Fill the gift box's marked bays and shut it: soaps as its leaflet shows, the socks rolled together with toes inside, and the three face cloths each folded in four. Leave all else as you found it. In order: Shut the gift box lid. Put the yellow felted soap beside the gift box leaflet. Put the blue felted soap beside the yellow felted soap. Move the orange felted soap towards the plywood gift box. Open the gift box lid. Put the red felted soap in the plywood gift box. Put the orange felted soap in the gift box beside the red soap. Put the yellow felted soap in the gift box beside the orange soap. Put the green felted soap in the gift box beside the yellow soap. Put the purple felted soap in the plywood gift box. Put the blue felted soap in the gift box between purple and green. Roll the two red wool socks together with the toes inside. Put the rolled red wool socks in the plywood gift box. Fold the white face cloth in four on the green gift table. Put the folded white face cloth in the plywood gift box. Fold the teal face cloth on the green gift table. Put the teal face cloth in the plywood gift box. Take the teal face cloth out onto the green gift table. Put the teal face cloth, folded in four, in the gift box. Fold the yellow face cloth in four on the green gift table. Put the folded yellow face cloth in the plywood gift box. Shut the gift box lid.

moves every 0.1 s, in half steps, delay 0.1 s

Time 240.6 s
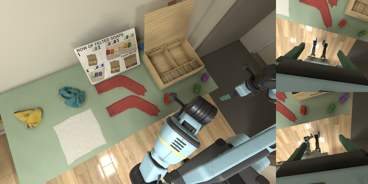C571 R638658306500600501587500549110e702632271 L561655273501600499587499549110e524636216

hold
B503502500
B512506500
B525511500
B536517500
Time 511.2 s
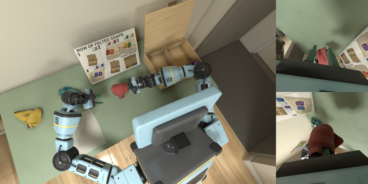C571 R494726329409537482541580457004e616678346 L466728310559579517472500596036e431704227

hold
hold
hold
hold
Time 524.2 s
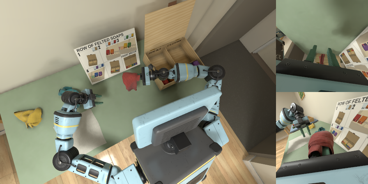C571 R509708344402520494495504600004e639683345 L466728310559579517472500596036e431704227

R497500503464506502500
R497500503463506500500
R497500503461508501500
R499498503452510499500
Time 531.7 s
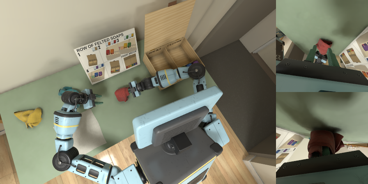C571 R498749329416551482538532413004e610682346 L466728310559579517472500596036e432703226

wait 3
Re508512503
Re508512503
Re508512503
Re508512503
Re508512503
R499500498502500495510e505514502 Le501500502
R495500498505500485509e499512503
R493498499505500481500
R492498497504498479500
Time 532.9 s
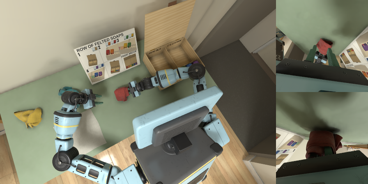C571 R498749329419556483539531414013e611683346 L466728310559579517472500596036e432703226

R492500497505500476500
R490498498505500476500
R491500499505500476500
R493500499506500478500
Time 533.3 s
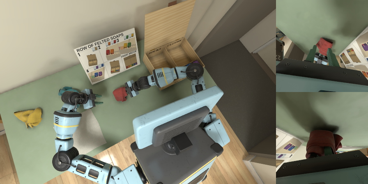C571 R496748329430570485545527415013e605680345 L466728310559579517472500596036e432703226

R492498497506500478500
R491500499505500476500
R493500499505500481500
R497500499
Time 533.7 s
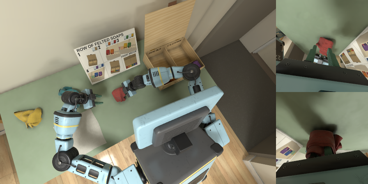C571 R494748328444582488549521416013e597677342 L466728310559579517472500596036e432703226

hold
hold
hold
hold
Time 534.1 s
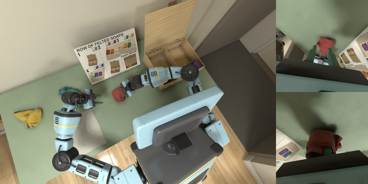C571 R494748328447584488550520416013e595676341 L466728310559579517472500596036e432703226

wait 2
R496502500506492493497
R491504499514484487500e470494486
R490504498515480485500e467492483
R495502498513480486500e472494486
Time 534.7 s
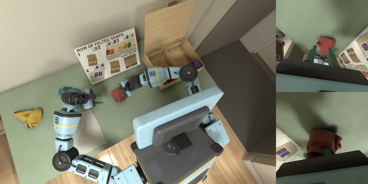C571 R493749328451587490556522420010e592675340 L466728310559579517472500596036e432703226

R500492500509488490500
R504486500504496494500
R506482504501500497500
R508484503
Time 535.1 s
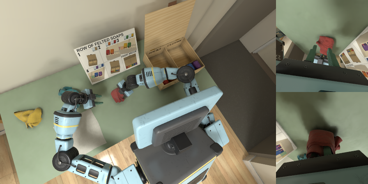C571 R492748328460591491565522427010e588674338 L466728310559579517472500596036e432703226

R505490502
R502496499
hold
hold
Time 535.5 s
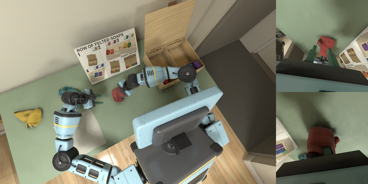C571 R494745328460591491565522427010e589672338 L466728310559579517472500596036e432703226

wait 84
R498504501500500500514
R496510500
R495514498
R495514498499500503500
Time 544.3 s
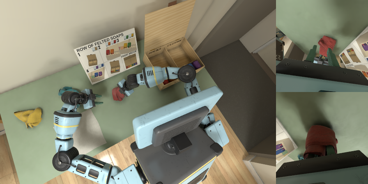C571 R493746328460591491565522427024e588673338 L466728310559579517472500596036e432703226

R497512499498500505500
R498510501500500504500
R498508501
R497504499
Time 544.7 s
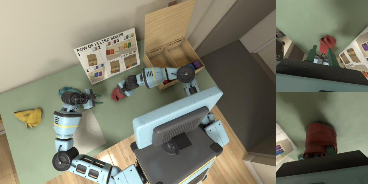C571 R492749328458590491564523427024e588675338 L466728310559579517472500596036e432703226

R497502499
hold
hold
hold
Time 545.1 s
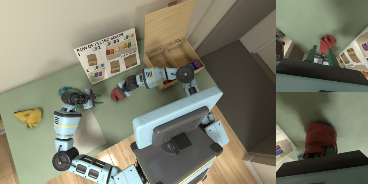C571 R492750328458590491564523427024e588676338 L466728310559579517472500596036e432703226

hold
R500500500500500500496
R500500500501500497500
R498500501500500496496
R497500499500500496496
R499500498500500496500
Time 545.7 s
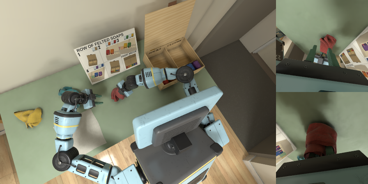C571 R492750328459591491565522427016e587675338 L466728310559579517472500596036e432703226

R500498500502500495500
R501494502502500495500
R503488501
R505484502
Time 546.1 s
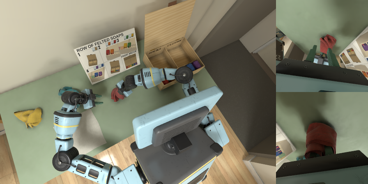C571 R492749328463592492566520427016e585675337 L466728310559579517472500596036e432703226

R507484501
hold
R502498499499500498500
R500500500
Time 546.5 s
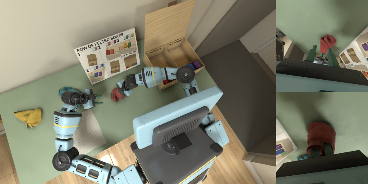C571 R493746328463593492566520427016e587673337 L466728310559579517472500596036e432703226

hold
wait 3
R502496499
R503494501
R503492501
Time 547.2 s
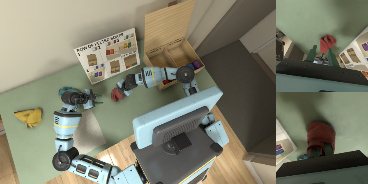C571 R493746328464593492566519427016e587673337 L466728310559579517472500596036e432703226

R503492501
R503494501
hold
hold
